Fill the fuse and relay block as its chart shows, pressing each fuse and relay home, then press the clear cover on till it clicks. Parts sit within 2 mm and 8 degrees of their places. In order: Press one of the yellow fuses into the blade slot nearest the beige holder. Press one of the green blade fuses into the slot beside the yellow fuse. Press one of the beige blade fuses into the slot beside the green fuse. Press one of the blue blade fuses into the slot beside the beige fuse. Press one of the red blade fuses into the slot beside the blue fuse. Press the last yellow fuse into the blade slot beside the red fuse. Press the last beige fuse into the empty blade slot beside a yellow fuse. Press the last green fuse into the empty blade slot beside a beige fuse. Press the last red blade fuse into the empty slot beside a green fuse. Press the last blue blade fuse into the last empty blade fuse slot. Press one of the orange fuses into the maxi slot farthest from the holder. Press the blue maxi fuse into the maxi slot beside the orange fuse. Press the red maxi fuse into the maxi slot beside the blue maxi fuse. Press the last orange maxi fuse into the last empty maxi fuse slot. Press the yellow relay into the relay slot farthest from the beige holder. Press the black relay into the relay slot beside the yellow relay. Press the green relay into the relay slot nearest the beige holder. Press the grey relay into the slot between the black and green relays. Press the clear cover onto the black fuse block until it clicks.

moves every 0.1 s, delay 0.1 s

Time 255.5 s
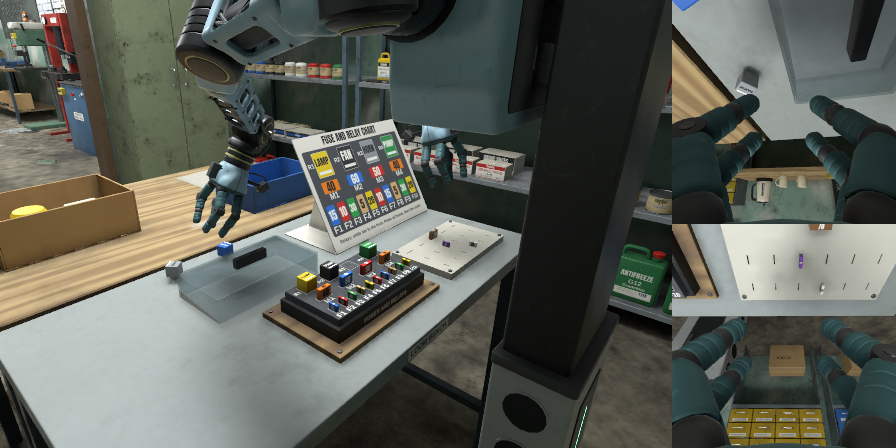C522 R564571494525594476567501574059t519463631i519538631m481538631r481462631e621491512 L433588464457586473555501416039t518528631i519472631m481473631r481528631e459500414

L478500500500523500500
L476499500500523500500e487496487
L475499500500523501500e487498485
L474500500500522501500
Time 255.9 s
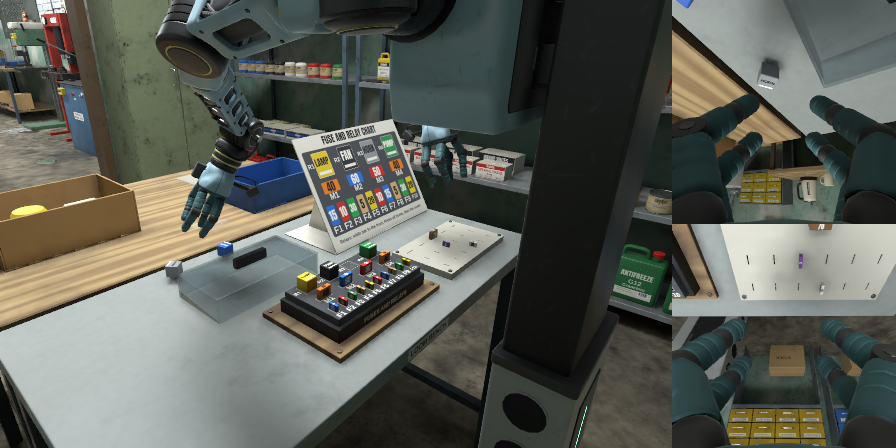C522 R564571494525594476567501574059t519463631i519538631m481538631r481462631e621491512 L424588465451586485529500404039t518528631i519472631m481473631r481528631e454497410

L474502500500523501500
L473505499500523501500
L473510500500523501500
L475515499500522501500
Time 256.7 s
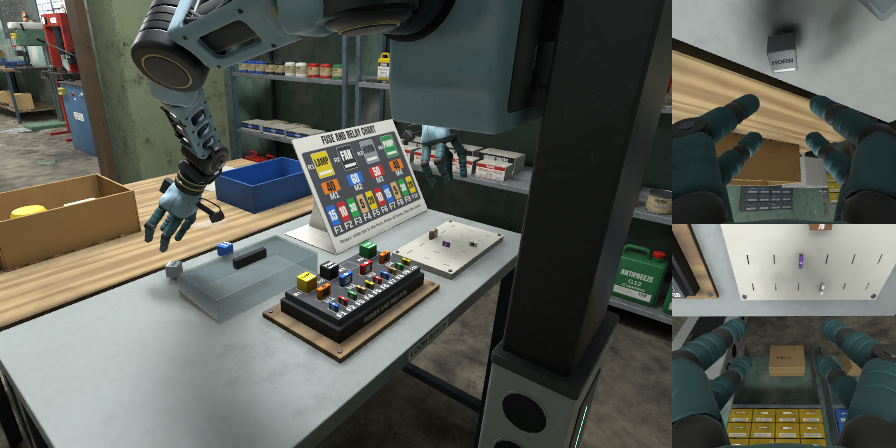C522 R564571494525594476567501574059t519463631i519538631m481538631r481462631e621491512 L408597466449585512476499403039t518528631i519472631m481473631r481528631e449500402

L500518499
hold
hold
hold
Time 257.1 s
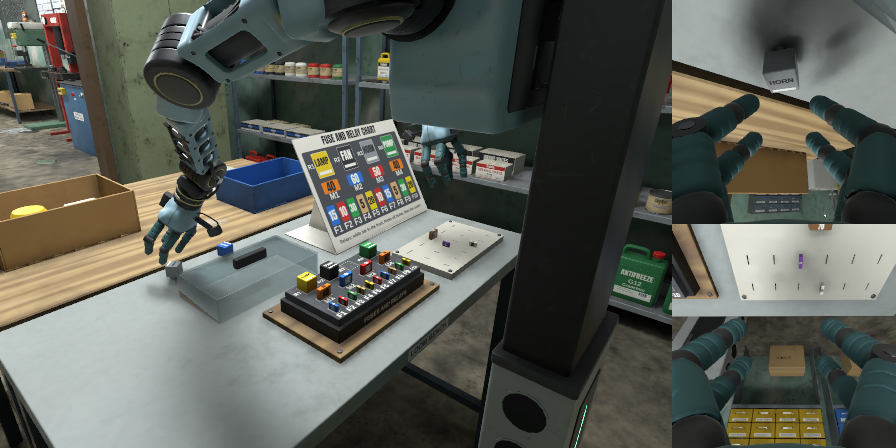C522 R564571494525594476567501574059t519463631i519538631m481538631r481462631e621491512 L407603466449585514473500404039t518528631i519472631m481473631r481528631e452506403

L500499498
hold
hold
L500499498
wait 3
L501507499
L501515500e513511512
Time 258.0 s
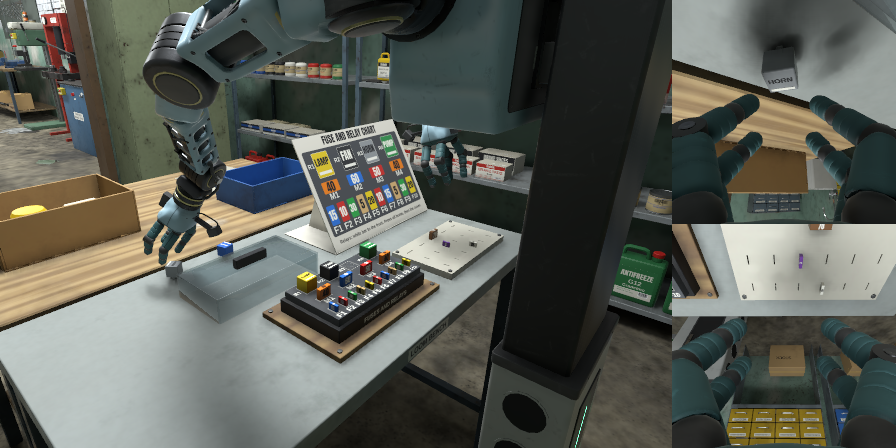C522 R564571494525594476567501574059t519463631i519538631m481538631r481462631e621491512 L407603466449585514473500404039t518528631i519472631m481473631r481528631e451506403

L502518499e515512515
L501515500e516508516
L501509500e513505513
L501505500e510503510
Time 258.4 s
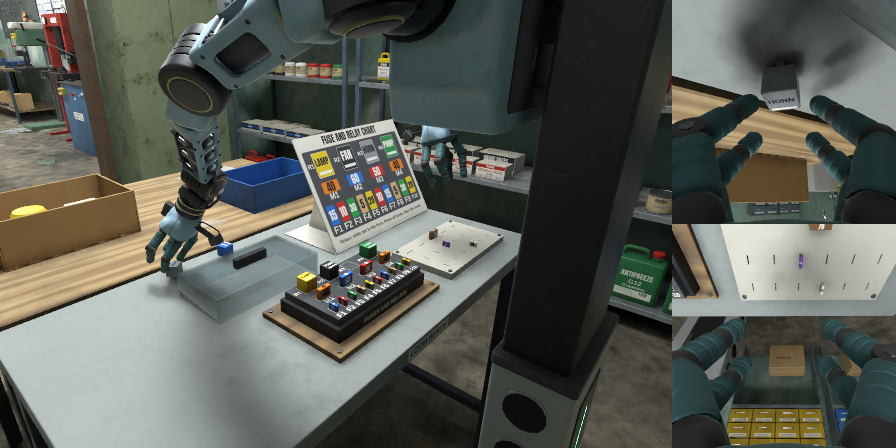C522 R564571494525594476567501574059t519463631i519538631m481538631r481462631e621491512 L407609466449585514474500404039t518528631i519472631m481473631r481528631e456509407

L501501499
hold
hold
hold
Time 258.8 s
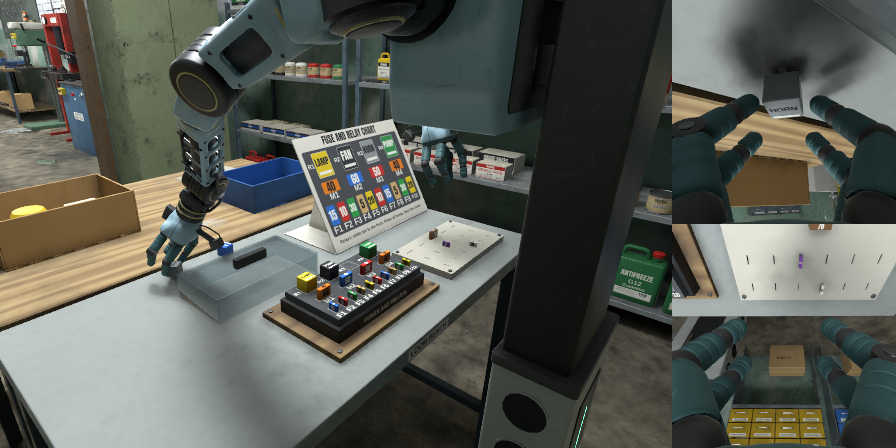C522 R564571494525594476567501574059t519463631i519538631m481538631r481462631e621491512 L407610467449585514473500404039t518528631i519472631m481473631r481528631e458509409

Lt500488500i500512500m500511500r500488500
hold
Lt500489500i500511500m500511500r500489500
Lt500490496i500517493m500515494r500483493
Lt500477488i500538478m500533481r500466480
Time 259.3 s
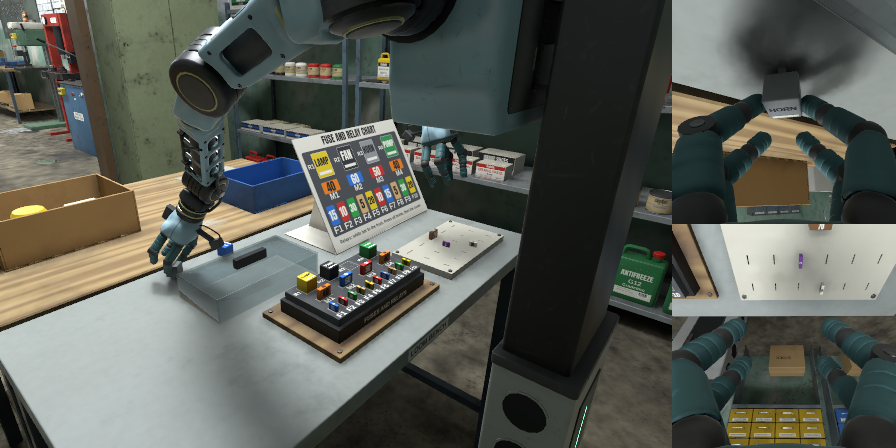C522 R564571494525594476567501574059t519463631i519538631m481538631r481462631e621491512 L407610467449585514473500404025t518520632i519479632m481482631r481518631e458509409

Lt500469481i500547465m500539470r500460468
L500494498t501471484i500543470m500527480r500473479
L500483498t501469484i500545469m500528480r500472479e490484496
L501469497500498500500t501469483i500547466m500530478r500471478e481475490
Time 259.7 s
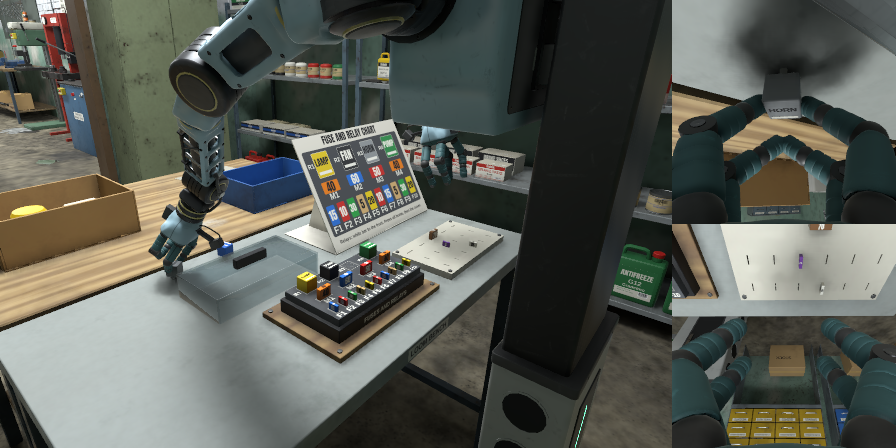C522 R564571494525594476567501574059t519463631i519538631m481538631r481462631e621491512 L407610467449585514473500404021t518518630i519481631m481495625r481504625e458509409

L501457498500494500500t500468483i500547465m500530477r500470477e478471485
L506452497500488500500e480474484
L513453496501482500500t499469483i500546467m500529478r500471477e485479488
L523462495501478500500e493483495
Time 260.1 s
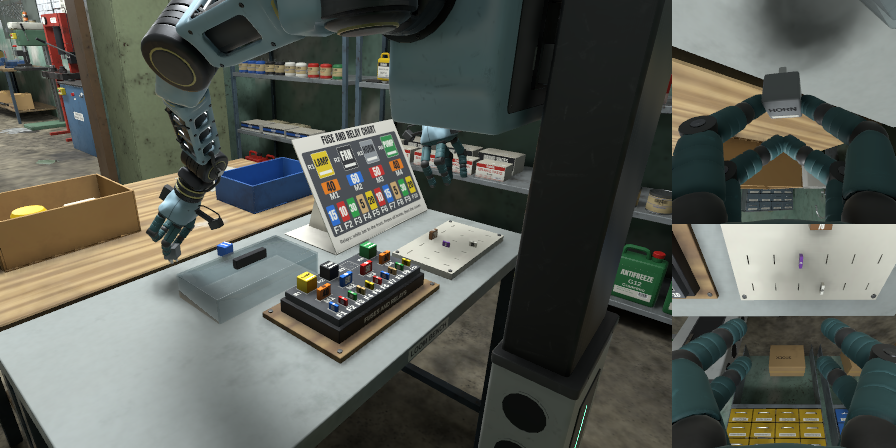C522 R564571494525594476567501574059t519463631i519538631m481538631r481462631e621491512 L408597466448585511480500402021t519518630i519481631m481495626r481504626e450499405

L532474494500477500500t500470484i500545468m500528479r500472478
L536486493500476500500
L537494493500476500500
L536498493500476500500
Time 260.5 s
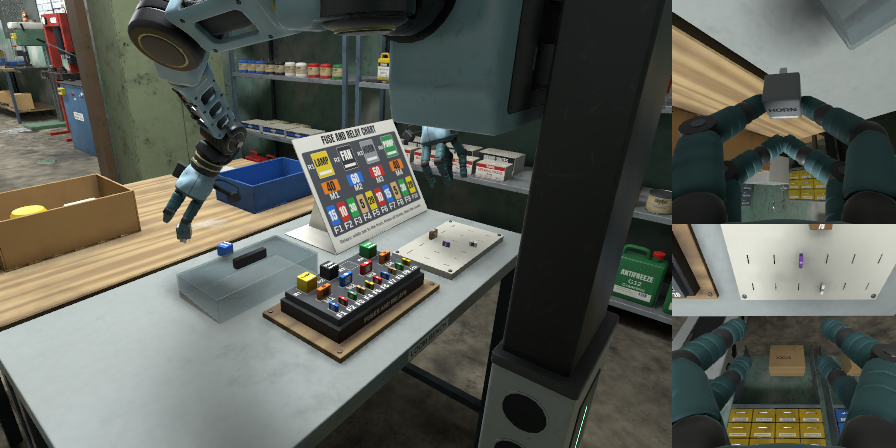C522 R564571494525594476567501574059t519463631i519538631m481538631r481462631e621491512 L417587464447585497506501400021t518518630i519481631m481495626r481504626e449494404

L534499493500476500500
L532499493500476500500t500471485i500545469m500527480r500473479
L531500494500476500500
L530500494500476500500
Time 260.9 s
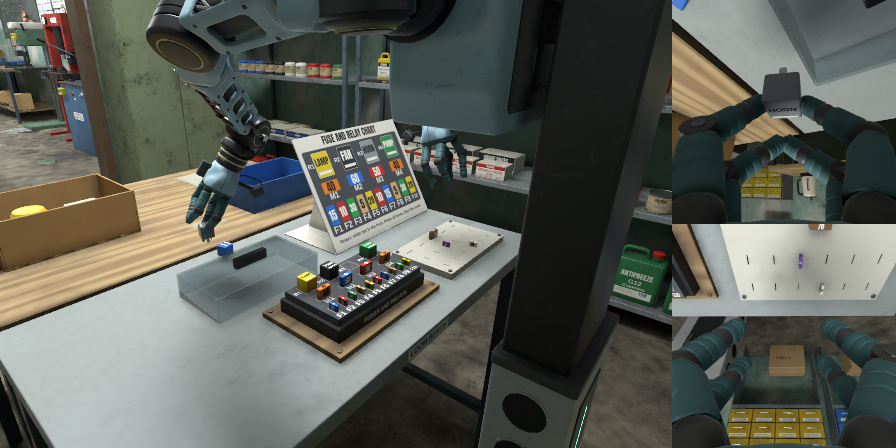C522 R564571494525594476567501574059t519463631i519538631m481538631r481462631e621491512 L430586462450585483535501406021t519518630i519481631m481495626r481504626e453495409

L528500494500476500500
L527499494500476500500
L526499494500477499500
L526499495500477500500
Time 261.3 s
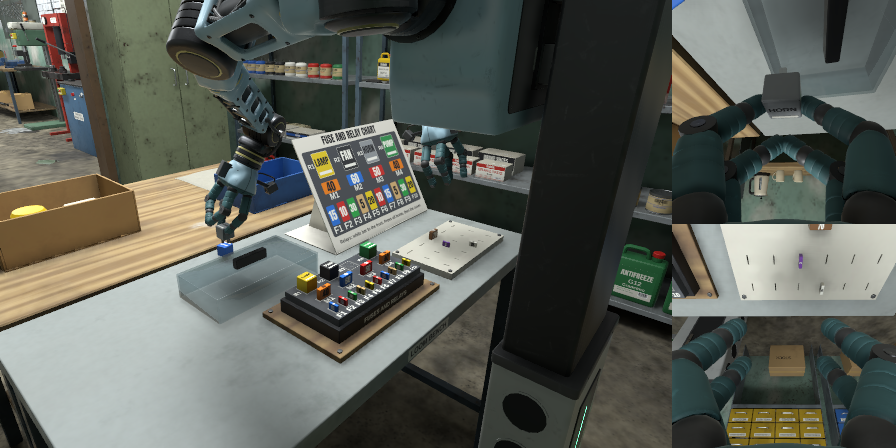C522 R564571494525594476567501574059t519463631i519538631m481538631r481462631e621491512 L440586460457585469561502421021t518518630i519481631m481495626r481504626e457498413

L526500494500477500500
L526500495500477500500
L526499495500476500500
L526499495500476500500
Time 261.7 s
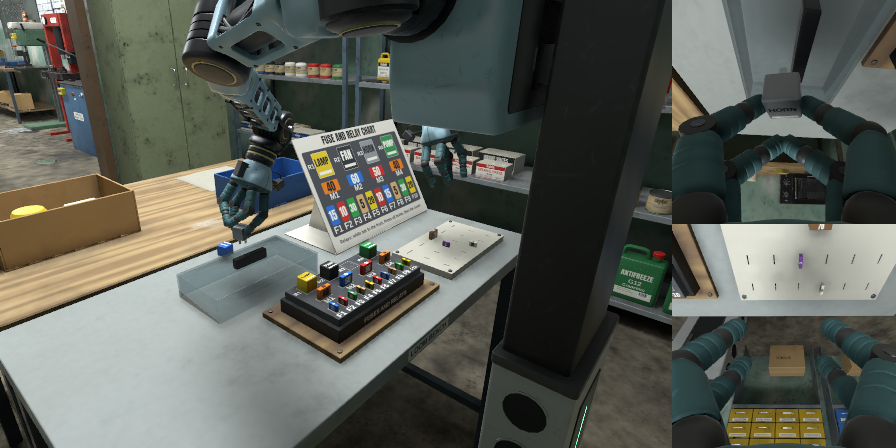C522 R564571494525594476567501574059t519463631i519538631m481538631r481462631e621491512 L449586458468585458581502441021t518518630i519481631m481495626r481504626e460501415

L525499495500476500500
L526500495500477500500
L526500495500477500500
L527499495500477500500
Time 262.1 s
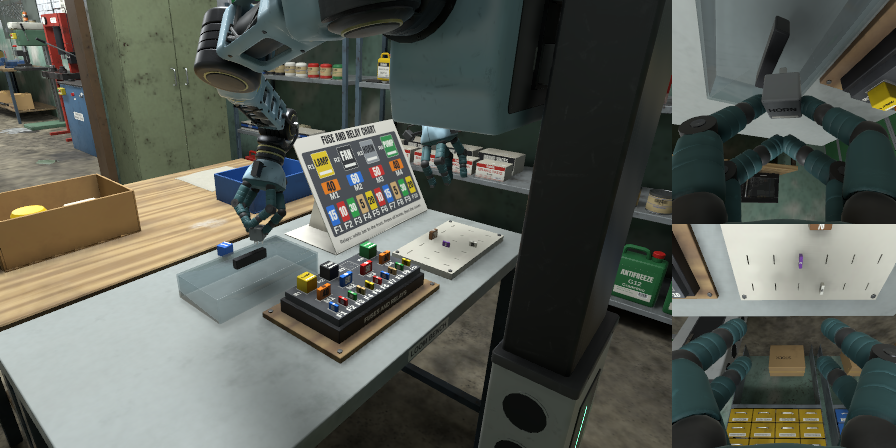C522 R564571494525594476567501574059t519463631i519538631m481538631r481462631e621491512 L459586457481585450594502467021t518518630i519481631m481495626r481504626e463503417

L527499495500477500500
L528499495500477500500
L529499495500476500500
L530499495500476500500
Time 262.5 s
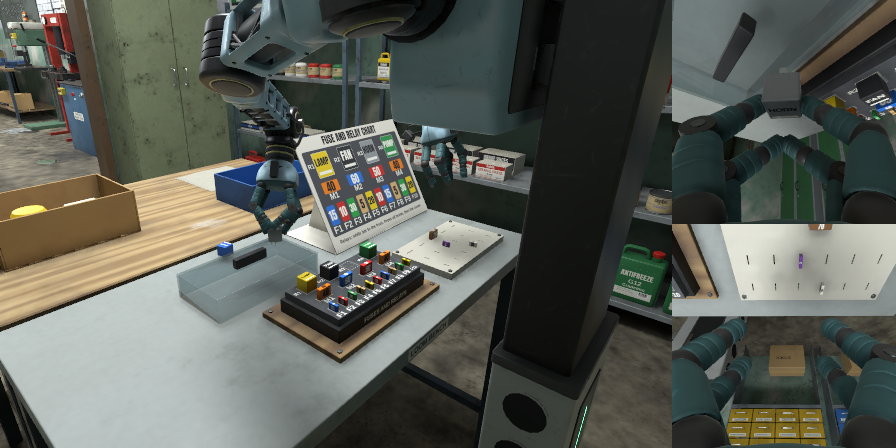C522 R564571494525594476567501574059t519463631i519538631m481538631r481462631e621491512 L469586456496585447600502495021t518518630i519481631m481495626r481504626e464505417

L532499495500476500500
L534499496500477500500
L535499496500477500500
L538499495500477500500
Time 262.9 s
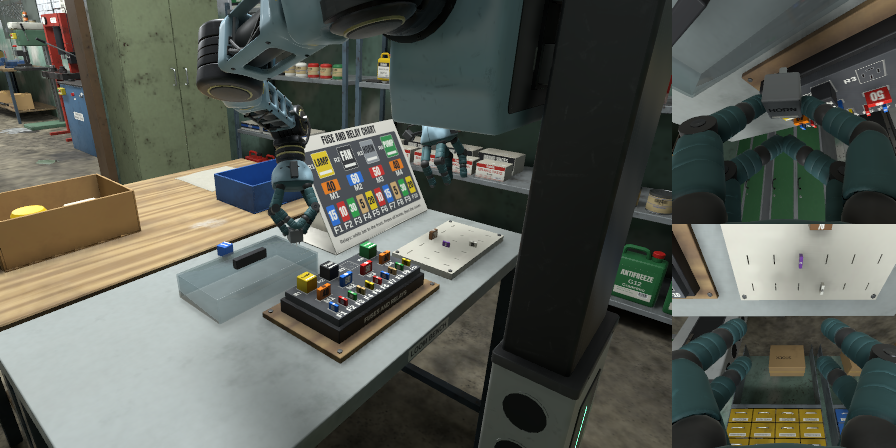C522 R564571494525594476567501574059t519463631i519538631m481538631r481462631e621491512 L481586455511585448597503524021t518518630i519481631m481495626r481504626e462507415

L541500494500476500500
L543501494500477500500
L545502495500477500500
L540507495500480499500
